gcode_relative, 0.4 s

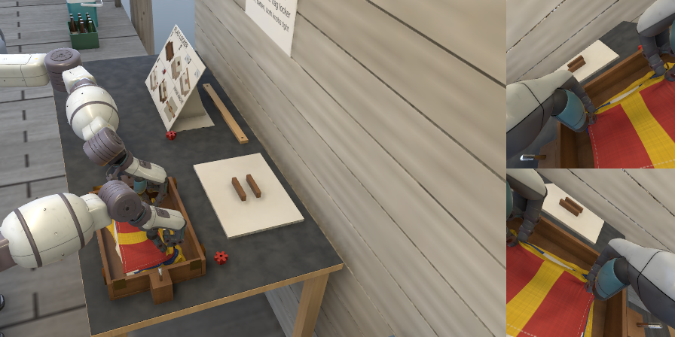R 732 -572 44, -1 0 -100, 100 1 -1, 0, tips 21 47 151, 25 67 152, 9 56 79. L 733 -387 48, 1 0 -100, -100 -1 -1, 0, tips 21 -46 152, 26 -65 153, 9 -56 78. Base. Camera 551 -1469 1050, 33 71 -62, 93 -37 7

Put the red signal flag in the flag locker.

T1 G91 G1 X0.1 Y0.0 Z1.9
T1 M100 (thumb) -0.7 -15.7 4.2
T1 M100 (index) -2.1 14.8 4.9
T1 M100 (middle) 0.0 0.3 3.4
T2 G91 G1 X0.1 Y0.0 Z1.9
T2 M100 (thumb) -1.8 16.1 4.6
T2 M100 (index) -3.3 -16.4 5.3
T2 M100 (middle) 0.0 0.7 4.3
